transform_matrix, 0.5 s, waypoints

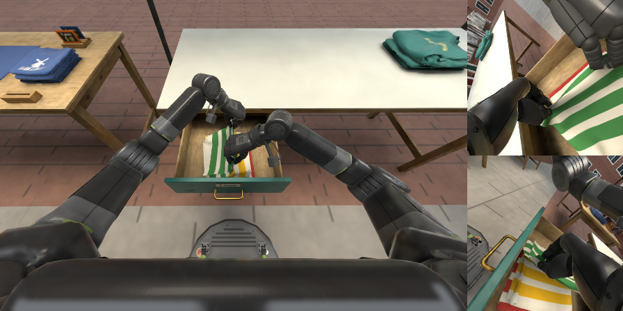R 389 0 776, 0 10 -99, -1 99 10, 0, tips 18 40 124, 19 57 127, 3 50 127, -13 47 122, -28 50 109. L 565 1 773, 15 10 -98, -2 99 10, 0, tips 15 -36 125, 21 -50 125, 2 -50 126, -12 -47 122, -27 -49 109. Base. Head 0 54. Camera 118 0 1292, 50 0 -87, 0 -100 0
right matrix: -1.000 -0.007 -0.001 0.389 -0.007 0.995 0.103 0.000 0.000 0.103 -0.995 0.776; gripper: 0.000; thumb: 0.018 0.040 0.124; index: 0.019 0.057 0.127; middle: 0.003 0.050 0.127; ring: -0.013 0.047 0.122; little: -0.028 0.050 0.109
left matrix: -0.988 -0.021 0.154 0.565 -0.005 0.995 0.100 0.001 -0.155 0.098 -0.983 0.773; gripper: 0.000; thumb: 0.015 -0.036 0.125; index: 0.021 -0.050 0.125; middle: 0.002 -0.050 0.126; ring: -0.012 -0.047 0.122; little: -0.027 -0.049 0.109
base: 0.000 0.000 0.000
head: 0.001 0.942

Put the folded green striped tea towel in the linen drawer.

right matrix: -1.000 -0.004 0.000 0.389 -0.004 0.994 0.105 -0.028 0.000 0.105 -0.994 0.755; thumb: 0.019 0.071 0.109; index: 0.019 0.034 0.118; middle: 0.005 0.038 0.121; little: -0.028 0.049 0.109
left matrix: -0.988 -0.020 0.156 0.565 -0.004 0.995 0.104 -0.026 -0.157 0.102 -0.982 0.744; thumb: 0.019 -0.069 0.109; index: 0.019 -0.032 0.117; middle: 0.005 -0.039 0.120; ring: -0.012 -0.048 0.121
head: -0.001 0.941
